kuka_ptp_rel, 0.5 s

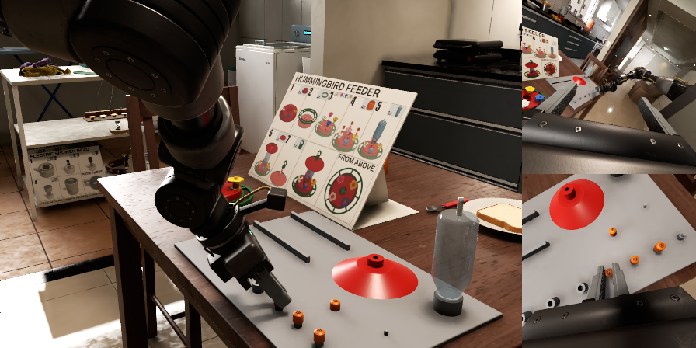R joints 66 70 -109 109 -32 -51 -36, 463 -516 33, 48 -32 -82, -55 -84 0, 14. L joints 37 38 -13 129 -58 14 -82, 443 97 411, 11 -99 -7, -92 -13 36, 110. Torso joints 762. Base. Camera -30 -921 422, 71 63 -31, 67 -75 0

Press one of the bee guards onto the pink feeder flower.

R: PTP_REL {A1 6.17, A2 0.94, A3 4.31, A4 6.02, A5 -15.76, A6 0.62, A7 8.24}
R: GRIP(0.4)
L: PTP_REL {A1 -0.01, A2 0.00, A3 -0.01, A4 -0.13, A5 -0.01, A6 0.07, A7 -0.09}
